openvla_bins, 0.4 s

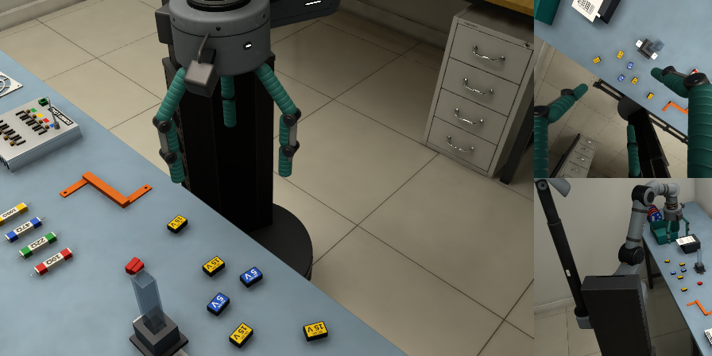R -43 -24 658, 2 77 64, -83 37 -42, 128. Base. Camera 705, 0 -73 -68

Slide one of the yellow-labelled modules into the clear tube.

108 164 135 129 54 78 255 128 128 128
